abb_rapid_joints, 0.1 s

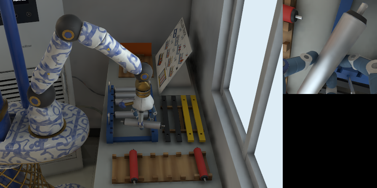R joints 17 21 19 114 -10 46 -70, 470 -5 105, 1 -1 -100, 20 98 -1, 32, tips 0 -29 146, 17 13 144, -17 13 144. Torso joints 493. Base. Camera 442 -1184 1071, 1 82 -57, 100 -1 0
MoveAbsJ [16.6,21.2,19.0,113.9,-10.0,46.0,-70.3], vmax, fine, tool0;
g_MoveTo 31.7;
Set_thumb [0.0,-28.9,146.4];
Set_index [17.0,13.1,144.0];
Set_middle [-16.6,13.1,144.3];
Set_torso [492.7];
Set_base [0.0,0.0,0.0];

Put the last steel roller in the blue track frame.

MoveAbsJ [15.6,18.6,22.1,121.0,-10.4,42.2,-75.0], vmax, fine, tool0;
g_MoveTo 17.0;
Set_thumb [0.0,-19.5,143.4];
Set_index [14.0,8.2,142.0];
Set_middle [-13.2,7.7,142.3];
Set_base [-0.2,0.0,0.0];
